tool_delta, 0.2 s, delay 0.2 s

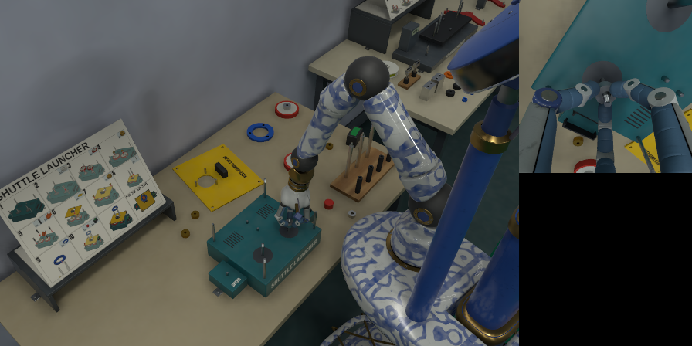R 92 1166 981, -12 99 -4, -86 -8 50, 17, tips 0 -16 146, 14 7 144, -16 9 146. Base. Camera 2022, 0 70 71, 100 0 0

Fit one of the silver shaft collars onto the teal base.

R499499499498503500485t500507497i496500500m509493495 B500500500
